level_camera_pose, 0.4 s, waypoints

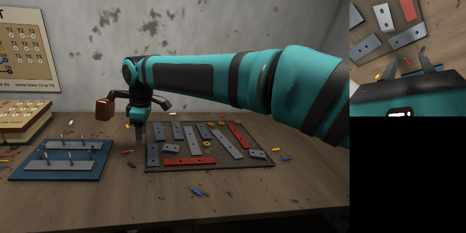R -88 370 516, 0 100 0, -6 0 -100, 56. Camera 465, 3 48 87, 100 -7 0
R478592379500600500494500400056

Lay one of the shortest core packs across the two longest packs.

R502598387500600501490501401056
